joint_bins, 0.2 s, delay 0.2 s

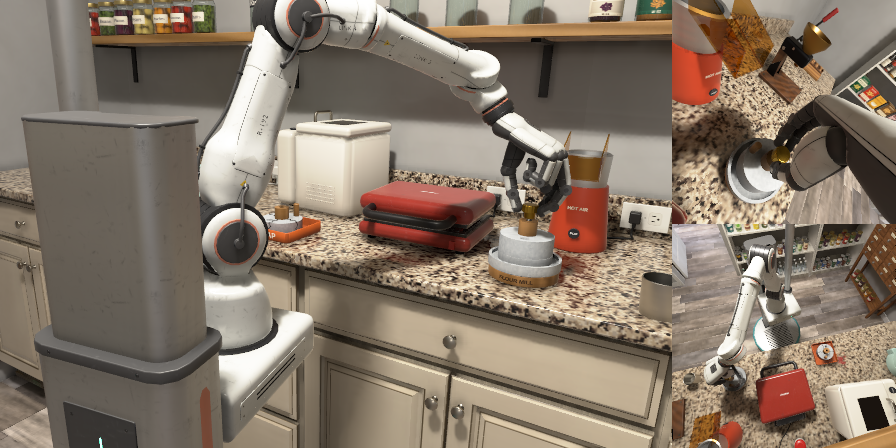R joints 38 14 93 -52 62 51, 505 -456 160, 1 0 -100, 3 -100 0, 27, tips 21 41 176, 34 89 178, 8 90 178, -15 61 80, -31 59 72. Torso joints 494. Base. Camera -655 -477 425, 89 35 -28, 37 -93 1

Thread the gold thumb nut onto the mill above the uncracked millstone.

129 131 124 128 129 127 71 128 130 128 128 128 128 128 127 128 128 128 132 128 127 132 128 128 128 128
